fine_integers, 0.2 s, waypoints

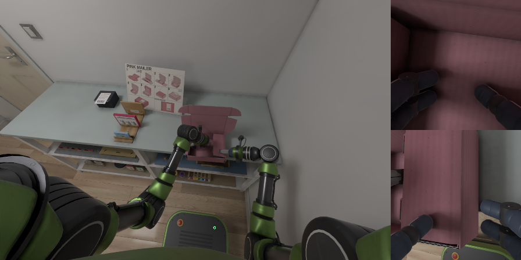R 474 -116 876, 37 38 -85, 14 -92 -36, 48, tips 0 -32 145, 12 33 147, -12 33 147. L 533 35 822, 25 7 -96, 9 -100 -5, 37, tips 0 28 146, 12 -26 147, -12 -27 147. Base. Head 7 54. Camera 100 9 1587, 58 7 -81, 12 -99 0
47416,-11587,87598,-26940,-923,-5577,4836,0,-3241,14515,1152,3325,14690,-1151,3287,14681,53302,3507,82192,-30520,-1212,-3985,3706,0,2775,14562,1152,-2586,14662,-1151,-2696,14660,0,0,0,1206,9481

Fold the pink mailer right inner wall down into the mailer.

47405,-10902,84874,-28880,-703,-4520,5276,0,-3692,14613,1152,3357,14709,-1151,3357,14687,53152,3567,80843,-30377,-1153,-3735,5221,0,4318,14764,1152,-2621,14669,-1152,-2584,14686,30,4,3,1181,9484
